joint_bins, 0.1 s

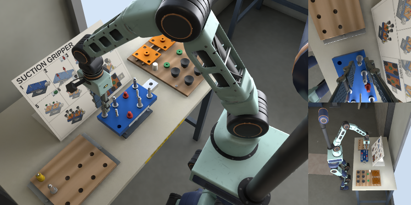R joints -21 29 -13 107 9 45 -79, 494 85 956, 0 0 -100, 99 -15 0, 28. Torso joints 382. Base. Camera 43 483 1794, 29 -50 -82, -86 -51 0

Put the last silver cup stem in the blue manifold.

125 124 128 123 126 137 134 52 128 128 128 128
